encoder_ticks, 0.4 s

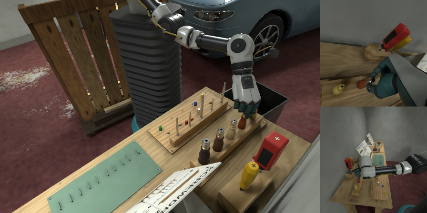R joints 46 9 44 -24 -67 58, 639 -399 119, 3 2 -100, 54 -84 0, 8, tips 15 30 125, 16 62 126, 7 45 65, -10 42 58, -22 40 53. Torso joints 432. Base. Camera 654 -923 598, -43 60 -68, 85 51 -9
2577,2146,2552,1779,1282,2706,8,15,30,125,16,62,126,7,45,65,-10,42,58,-22,40,53,432,0,0,2048

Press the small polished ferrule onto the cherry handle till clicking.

2575,2146,2555,1779,1281,2705,13,15,27,124,14,67,126,7,44,69,-10,40,64,-21,39,58,432,0,0,2048
